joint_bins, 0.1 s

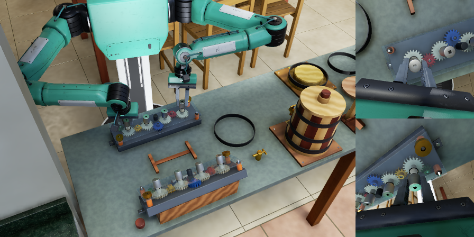R joints 83 32 -86 105 -77 94 -94, 486 -81 102, -31 6 -95, -21 -98 0, 24. L joints 92 49 -98 139 68 -80 77, 431 155 102, 30 -8 -95, -27 -96 0, 24. Torso joints 589. Base. Camera 1423 -74 1092, -67 14 -73, 21 98 -1

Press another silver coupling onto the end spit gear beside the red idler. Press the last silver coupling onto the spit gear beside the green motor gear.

128 128 128 128 128 128 128 0 128 128 128 128 127 128 128 0 128 128 128 128
